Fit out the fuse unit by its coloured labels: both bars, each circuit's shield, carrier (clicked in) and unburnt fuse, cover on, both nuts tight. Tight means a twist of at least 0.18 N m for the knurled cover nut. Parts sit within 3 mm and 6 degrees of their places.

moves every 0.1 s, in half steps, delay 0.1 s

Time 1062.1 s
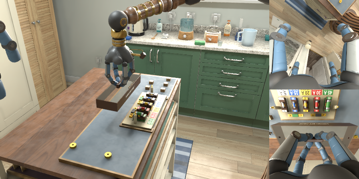C528 R487622501499600500410499457018t500481677i517499677m498519677r481501677e572531555 L429539339500600500548500588195t500610679i610500679m500390679r390500679e482477427

R620500499e582502533
R608504499e576504525
R569526500e545516510
R529548498e514526496
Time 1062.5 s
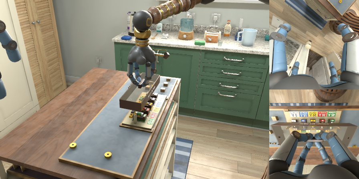C528 R511623501499600500410499457018t500481677i517499677m498519677r481501677e591532563 L429539339500600500548500588195t500610679i610500679m500390679r390500679e482477427

R506550497t499513493i484511491m508482490r518488489
R499536497
R501524498
R504514498
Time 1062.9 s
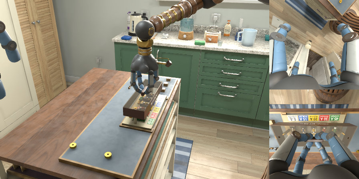C528 R512633501500600500410500457018t500481678i517499677m498519677r481501677e593537562 L429539339500600500548500588195t500610679i610500679m500390679r390500679e482478427

R503506499
Rt499513492i484512490m509482489
R501498498
hold
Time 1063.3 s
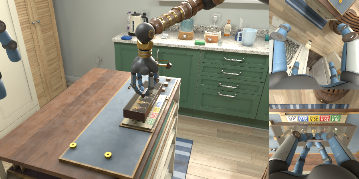C528 R512635501500600500410500457018t500481677i517499677m498519677r481501677e593538561 L429539339500600500548500588195t500610679i610500679m500390679r390500679e482477427

hold
hold
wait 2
Rt499513493m510482489
R501500498
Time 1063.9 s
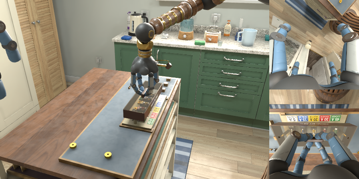C528 R512635501500600500410500457018t500481677i517499677m498519677r481501677e593539561 L429539339500600500548500588195t500610679i610500679m500390679r390500679e482478427

Rt499513493m511482489
Rt499513492
Rt499513492
R502496497t499513492
Rt499513493
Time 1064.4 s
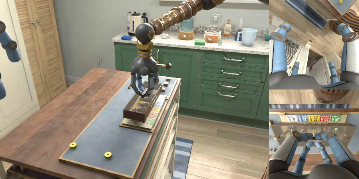C528 R512635501500600500410500457018t500481677i517499677m499519677r481501677e593539561 L429539339500600500548500588195t500610679i610500679m500390679r390500679e482478427

Rt499513493
Rt499513492
Rt499513492
Rt499513492
Rt499513492m512481488
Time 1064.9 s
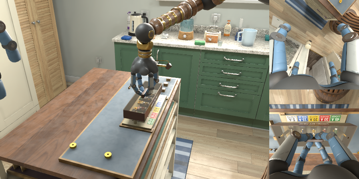C528 R512635501500600500410500457018t500481677i517499677m499519677r481501677e593539561 L429539339500600500548500588195t500610679i610500679m500390679r390500679e482478427

Rt499513492
Rt499513492
R501500498t498513492
R500502500500498500500t498513492
R500506500t498513492
R501510498t498513492
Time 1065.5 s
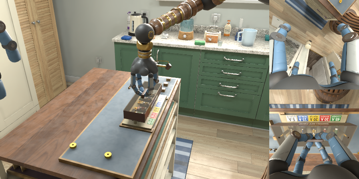C528 R512636501500600500410500456018t500481677i518499677m499519677r481501677e593539561 L429539339500600500548500588195t500610679i610500679m500390679r390500679e482478427

R502510497t498513492
R502508497t498513492
R501506498t498513492
Rt498513493
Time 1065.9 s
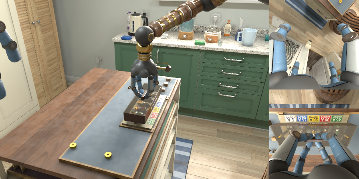C528 R512639501500600500410500456018t500481677i518499677m499519677r481501677e593540561 L429539339500600500548500588195t500610679i610500679m500390679r390500679e482478427

Rt498513493
Rt498513493
Rt498513492
Rt498513492
Rt498513492
R501500498t498513492m512481488
R501504498t498513492
